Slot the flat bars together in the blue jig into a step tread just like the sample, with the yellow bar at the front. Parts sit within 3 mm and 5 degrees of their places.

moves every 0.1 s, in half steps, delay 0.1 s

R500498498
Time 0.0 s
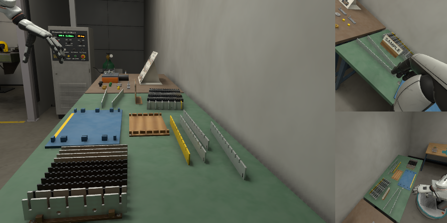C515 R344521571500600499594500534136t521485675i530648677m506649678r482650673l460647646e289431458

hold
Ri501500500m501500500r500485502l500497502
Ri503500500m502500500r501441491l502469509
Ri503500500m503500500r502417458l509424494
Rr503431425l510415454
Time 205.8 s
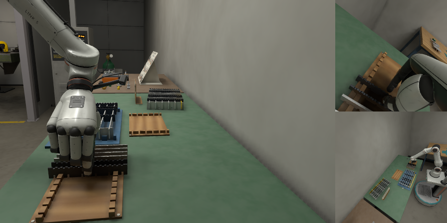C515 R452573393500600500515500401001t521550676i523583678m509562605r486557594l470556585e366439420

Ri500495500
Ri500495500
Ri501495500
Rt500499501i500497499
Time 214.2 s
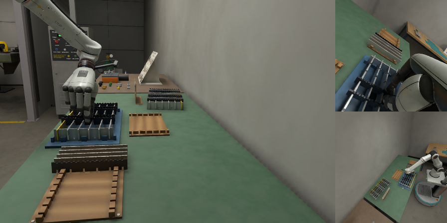C515 R427567477500600492505492400001t522551675i523583678m509564592r486560581l469558574e363445453

R502458489t500500501m500498505r500499503l501500502
R504454479m500499507r500500505l500500505
R514464453500498500500t499499501m499502506r500499505l500499505
R523482425502498500500m499502505r499500505
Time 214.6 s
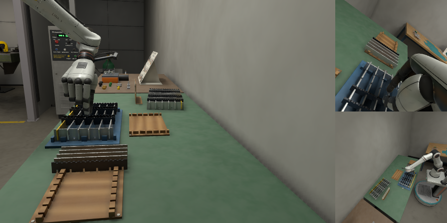C515 R428558474500600493505493400001t522551676i523583678m509562598r486559586l469558578e360442449

R529496401502498500500m500500503l501500502
R532502393502496500500m500500502r500500503l501500502
R533508390502496500500m500499502r500500503l501500502
R532508393502496500500l500500502
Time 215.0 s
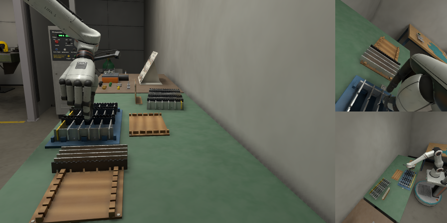C515 R434557453500600495508495400002t521550677i523583678m509564602r486559590l469557581e358438439

R532508393502496500500m500499502r500499502l500499502
R534508392502496498500m500499502
R534508392500496498500r500499501l501499501
R533508390500496498500m500499502r500499501l501499501
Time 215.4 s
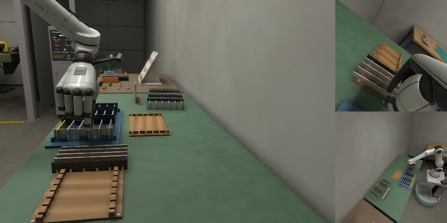C515 R442560431499600498511498401001t521550677i523583678m509562604r486558593l469556584e356436430

R532510393500496498500
R530512397500496498500
R525512414500498498500
R521514433500498498500
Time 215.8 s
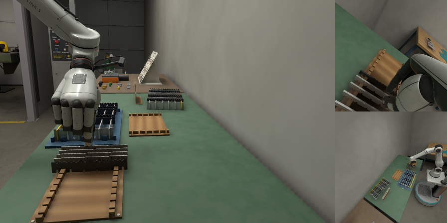C515 R448562409499600500514500401001t521550677i523583678m509562606r486557594l470555584e358436424

R513516457
R506516477
R503508491
hold
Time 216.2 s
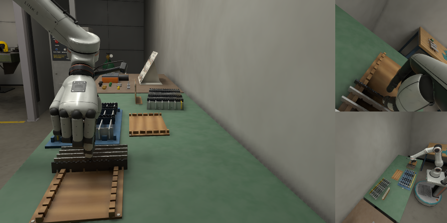C515 R451566401499600501515501401001t521550677i523583678m509562606r486557594l470555584e361437421

hold
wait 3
R498500500
hold
hold
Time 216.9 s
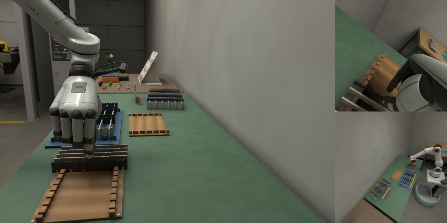C515 R451566401500600500515500401001t521550677i523583678m509562606r486557594l470555584e361437422

R498498500
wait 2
R498506498
R497514496502500500500
R498522498
R500524498
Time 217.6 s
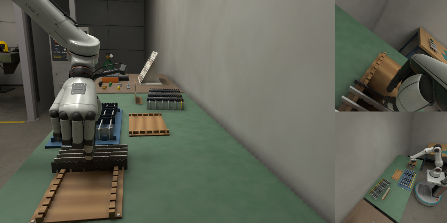C515 R451567400500600500515500401001t521550677i523583678m509562606r486557594l470555584e362437422

R500520498
R499514496
R499512496
R499510496t500503500i500497500
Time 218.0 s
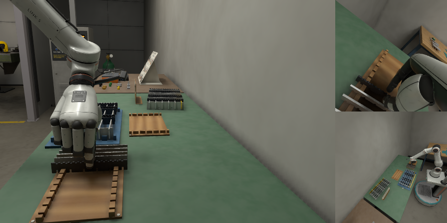C515 R451572400500600501515501401001t521550677i523583678m509562606r486557594l470555584e365438422

R498504502t500505500i500495500
R497500509t500502500i500494500
R497498509t500498500i500494500
Rt500501500i500498499
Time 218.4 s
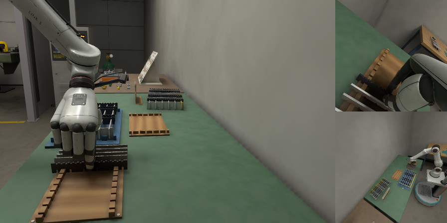C515 R451573401500600501515501401000t521554676i523579679m509562606r486557594l470555584e366439422

Rt500505499i501493497m500500498r500500498l501501499
Rt501512497i502488495m500499495r500500496l501501496
Rt502515495i503484494r500500496
Rm500500495r500500496l501501496
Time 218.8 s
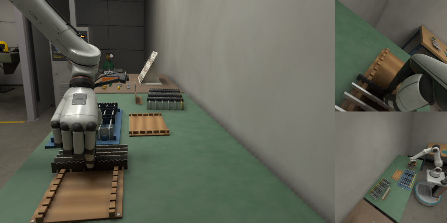C515 R451573401500600501515501401000t521556676i523577678m509561604r486557592l470556583e366439422

Ri503484494m500500495r500500496l501501496
Rr500501496
Rm500500496r500501496l500501497
R498486500m500500496r500501496l500501497
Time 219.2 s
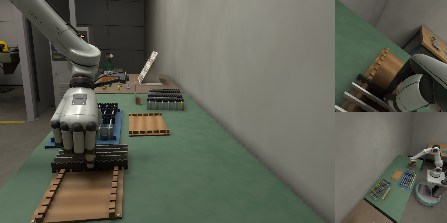C515 R451573401500600501515501401000t522557676i524577678m509561597r486557587l470557578e366439422

R498470500
R498450502m500500496r500501496l500501497
R495440509
R487444529498502500500m500501497r499501498l500501498
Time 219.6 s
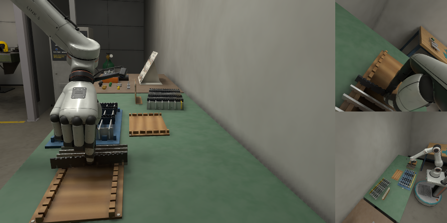C515 R451568401500600501515501401000t522557676i524577678m509561593r486558582l470558574e362437422

R477462555496502503500m500502498r499502498
R469476579497502505500
R464484594497504505500
R461490600495504507500
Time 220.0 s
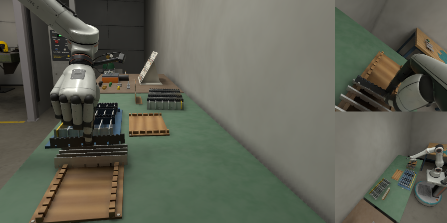C515 R447558412499600498514499401000t522557676i524577678m509563590r486560580l469559572e356435424

R461492600495504507500
R461492600497504507500
R459492603499504506500
R461494598499504506500
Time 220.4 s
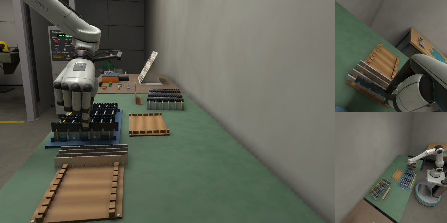C515 R439556434496600494510494401000t522557676i524577678m509563590r486560579l469559572e356436431

R462496596497504507500
R468500583499502506500
R475506563501502506500
R481510540501502504500
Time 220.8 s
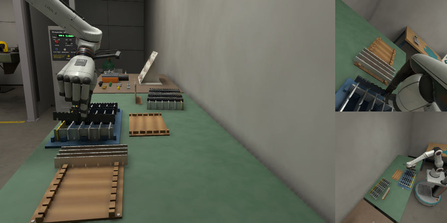C515 R431555454493599491508491401000t522557676i524576678m509563590r486560579l469559572e358438439

R489512520
R495508507
R498502500502500502500
R500498498
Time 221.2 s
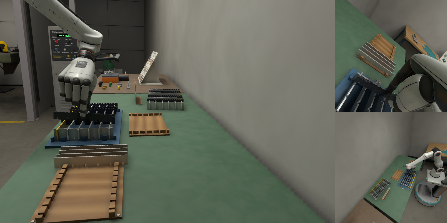C515 R429557460492599491507491401000t522557676i524576678m509563590r486560579l469559572e359440442

hold
hold
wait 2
R499498496
hold
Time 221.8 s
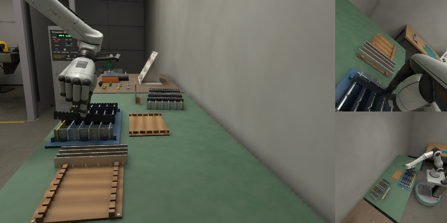C515 R429557460491599491507492401000t522557676i524576678m509563590r486560579l469559572e360440442

hold
hold
R498500498
R497502496500500502500
R497506496503500504500
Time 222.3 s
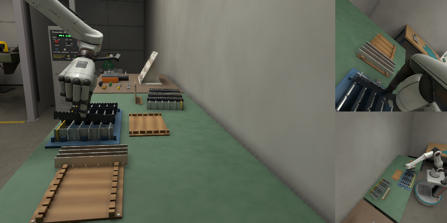C515 R429557460491599491507492401000t522557676i524576678m509563590r486560579l469559572e360440442

R500508498502500502500
R498508498
R496506503
R497504507
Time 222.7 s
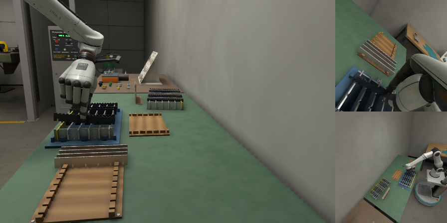C515 R428559459489599492507493401000t522557676i524576678m509563590r486560579l469559572e360440442

R499502506
R499502496
R500502490
R499504494
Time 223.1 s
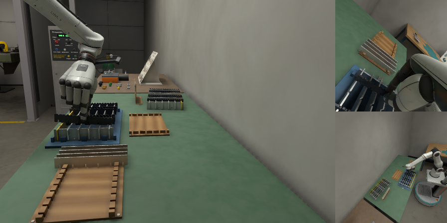C515 R428560460490599492508493401000t522557676i524577678m509563590r486560579l469559572e361441443

R498504502500500498500t503514495m500501499r500501500
R498504502
R499504496501500496500
R499504492
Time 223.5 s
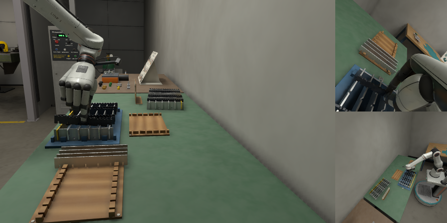C515 R428561460490599492507492401000t522557676i524577678m509564589r486561580l469559572e361441444

R497504496501500496500
R499504504501500494500
R498506502501500494500
R499508496501500494500
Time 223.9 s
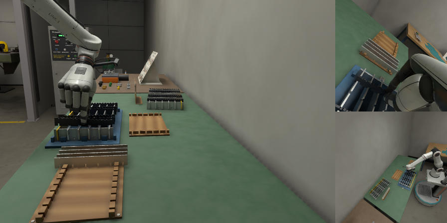C515 R429563460494600493507493401000t522557676i524577678m509564589r486561580l469559572e360441443

R501508496501500494500
R506504499
R504502499502500498500
R498504498
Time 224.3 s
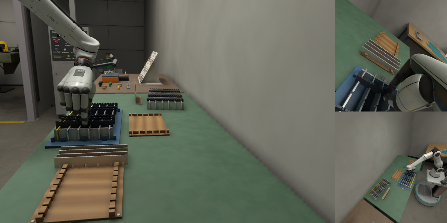C515 R429564460498600493507493400000t522557676i524576678m509564589r486561580l469559572e360440443

R495504497502500498500
R497506496
R498508498500500498500
R500506498500500498500
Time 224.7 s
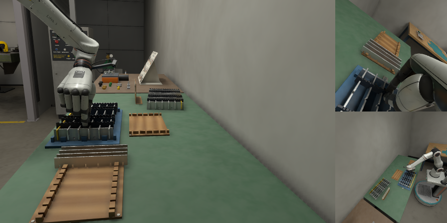C515 R429566460499600494507494400000t522557676i524576678m509564589r486561580l469559572e360440443

hold
hold
hold
Rt502507498i501492498
R500502498t501500500i500499500
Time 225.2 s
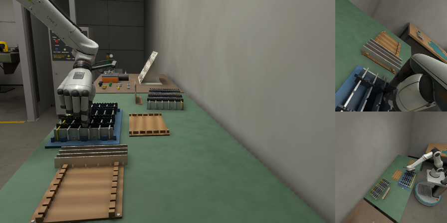C515 R429566460500600494507494400000t522557676i524576678m509564589r486561580l469559572e360441444

Rt500499500i500501500
Rt500499500i500502500
Rt500498500
Rt500498500i499503500
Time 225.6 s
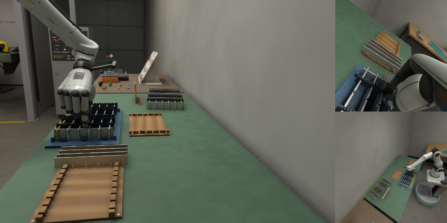C515 R429567460500600494507494400000t522555676i524578678m509564589r486561580l469559572e360441444

Rt500497499
Rt500498500i499503500m500500503r500499502l500499502
R498496498t500498501i500503500m500498507l500498505
R498484498t500498501i500502500m500498511r500497508l501496506
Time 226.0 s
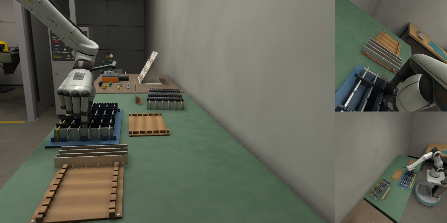C515 R429567460500600494507494400000t521552676i523581678m509564590r486561580l469559573e360441444

R499470496m500499505r500498505l501498507
R502458489t500499500m500500503r500499504l501500505
R506456477m500500503r500500503l500501504
R518468450502498500500
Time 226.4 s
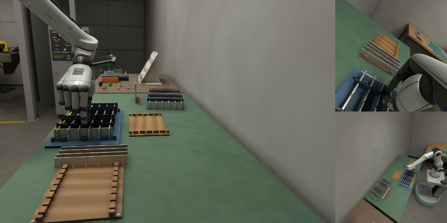C515 R430561460500600494507494400001t521550677i523583678m509562598r486558587l469556581e358439442

R531486421502496500500m500500503r500500503l501500502
R536500404502496502500m500500503r500500503
R538508396502496500500m500500503r500500503l501499501
R540510393504496497500r500500503
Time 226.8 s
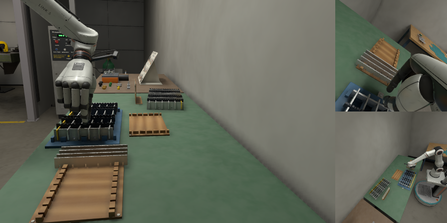C515 R435558445499600496509496401001t521550677i523583678m509562602r486558591l470556584e356436434

R540512393502496498500m499500502r500499502l500499501
R538512396502496500500
R537514400502496498500m500500501
R532516415500496498500
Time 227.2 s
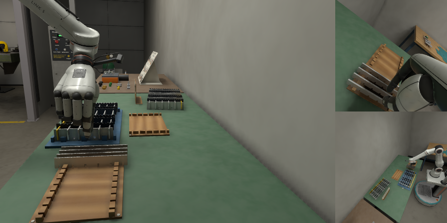C515 R444561423499600500513500401001t521550677i523583678m509562605r486557594l469555585e356435427

R525516433
R517516456498498498500
R508516476
hold
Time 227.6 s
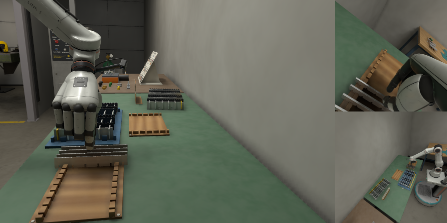C515 R449564408499600501515501401001t521550677i523583678m509562606r486557594l469555585e360436423

R500502498
R498498500500500498500
hold
hold
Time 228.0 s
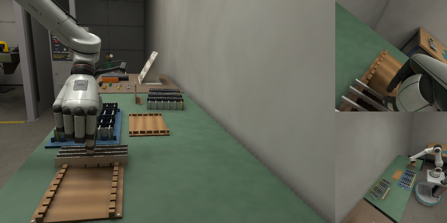C515 R450565407499600500515500401001t521550677i523583678m509562606r486557594l469555585e361437423

R500508498
R501518496
R501524496
R500522498
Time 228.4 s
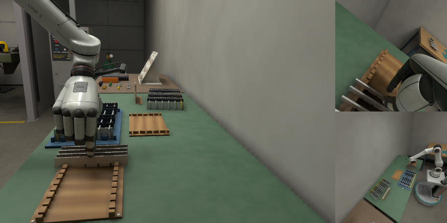C515 R450567407500600500515500401001t521550677i523583678m509562606r486557594l469555585e362437423

R498520498
R499516496
R499512496
R499508496t500503500i500497500
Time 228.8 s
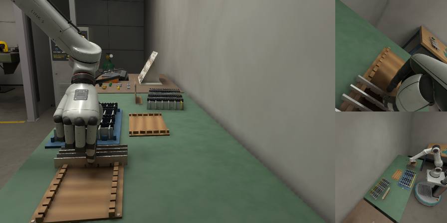C515 R450572406500600500515500401001t521550677i523583678m509562606r486557594l469555585e365438424

R498504502t500505500i500495500
R497502509t501500500i500495500
Rt500498500i500494500
Rt501500500i500498499
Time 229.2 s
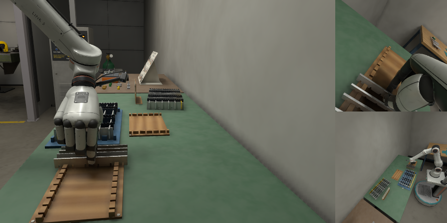C515 R450573407500600500515500401000t521554676i523579679m509562606r486557594l469555585e366439424

Rt500505499i501493497m500500498r500500498l501501498
Rt501512496i502489495m500499495r500500496l501501496
Rt501515495i502485494r500500496
Rm500500495r500500496l501501496
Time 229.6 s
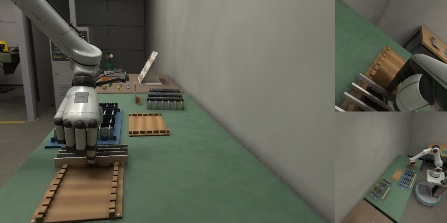C515 R450574407500600500515500401000t522556676i523576678m509562603r486557592l470556583e366439424

Rm500500495r500500496l501501496
Rr500500496
R498496500m500500496r500501496l500501497
R498484500m500500496r500501496l500501497
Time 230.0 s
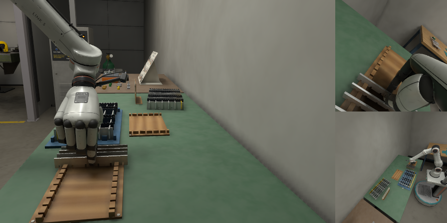C515 R450574407500600500515500401000t522556676i523576678m509562597r486557586l470557578e366439424

R498468500
R498448500m500500496r499501497l500501497
R495438507
R489444532m500501497r499502498l500501498
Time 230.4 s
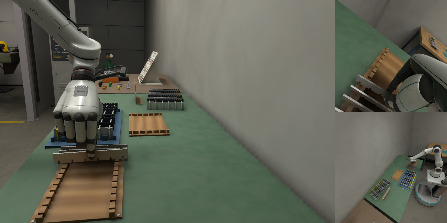C515 R450567407500600500515500401000t521556676i523576678m509562593r486558582l470558574e362437424

R482460560498502502500
R477474585496502503500m500502498r500502498
R473482598498502502500
R470488605499502504500
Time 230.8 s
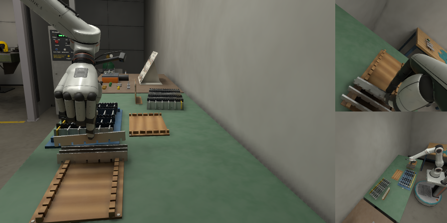C515 R447558419500600499514499401000t521556676i523576677m509563590r486560580l469559573e356435426

R470492607499502504500
R471492609501502504500
R470492607501502504500
R470492605501502504500
